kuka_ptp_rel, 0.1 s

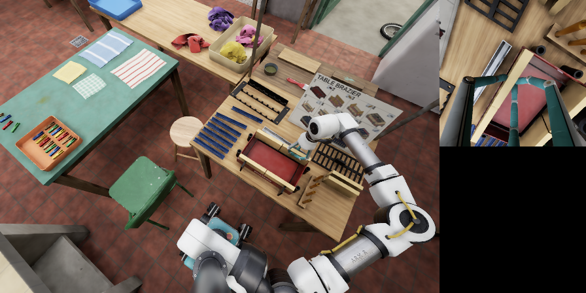R joints 108 33 -107 82 -80 82 49, 610 -115 88, 3 -1 -100, -100 5 -3, 12, tips 0 -19 198, 5 8 196, -5 8 196. Torso joints 288. Base. Camera 106 25 970, 34 22 -91, 53 -85 -1

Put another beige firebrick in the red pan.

GRIP(0.0)
